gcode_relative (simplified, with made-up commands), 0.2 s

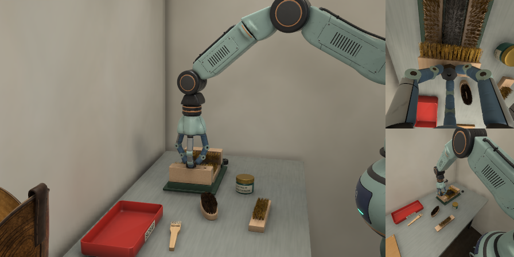R 590 -117 100, 0 0 -100, -90 44 0, 27, tips 0 -22 146, 18 11 146, -19 12 146. Base. Camera 357 1185 529, 17 -96 -24, -98 -18 1

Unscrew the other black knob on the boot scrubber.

G91 G1 X-0.4 Y0.1 Z-0.1 A0.0 B0.1 C-7.8 S32.4
M100 (thumb) 0.0 -6.4 1.1
M100 (index) 5.6 4.7 1.9
M100 (middle) -5.3 3.8 1.3
